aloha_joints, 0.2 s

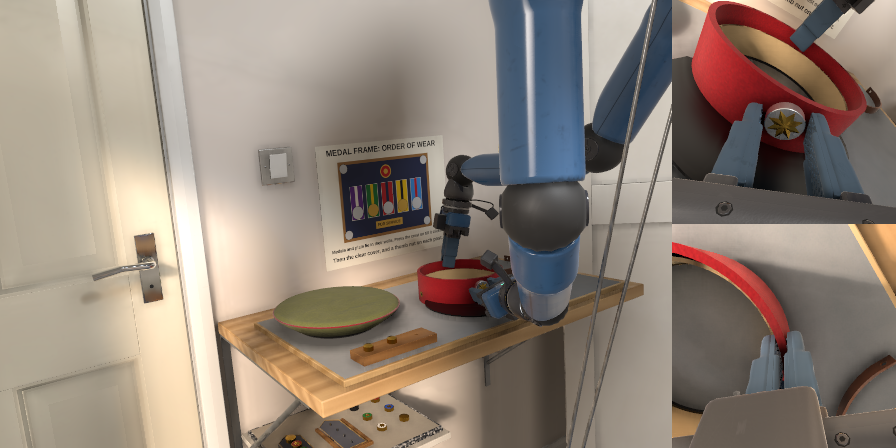R joints -10 24 65 10 -83 -55, 596 -89 75, 10 19 -98, 90 -44 0, 7. L joints -52 -15 74 -120 -36 -29, 408 -16 56, 92 -35 -16, -28 -90 34, 35. Torso joints 832. Base. Camera -357 777 383, 85 -50 -15, -52 -85 -9
[-0.901, -0.259, 1.293, -2.101, -0.631, -0.498, 0.37, -0.169, 0.427, 1.140, 0.172, -1.440, -0.961, 0.08, 0.832, 0.000, 0.000, 0.000]

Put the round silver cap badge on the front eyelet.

[-0.915, -0.267, 1.298, -2.089, -0.643, -0.504, 0.46, -0.166, 0.428, 1.138, 0.178, -1.441, -0.963, 0.00, 0.832, 0.000, 0.000, 0.000]
